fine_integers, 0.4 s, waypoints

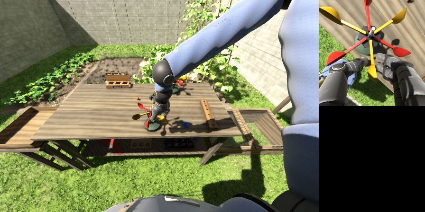R 581 -28 980, 29 5 -96, 64 -76 15, 20, tips 0 -22 177, 15 20 178, -15 20 178. Base. Camera 138 -8 1508, 72 -3 -70, -5 -100 0
58130,-2816,98008,28636,10728,4484,1967,0,-2186,17662,1517,2019,17799,-1517,2042,17773,0,0,0

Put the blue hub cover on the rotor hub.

58403,-4046,103505,29004,9612,4154,1958,0,-2127,17604,1517,2006,17811,-1517,2065,17780,2,4,-1
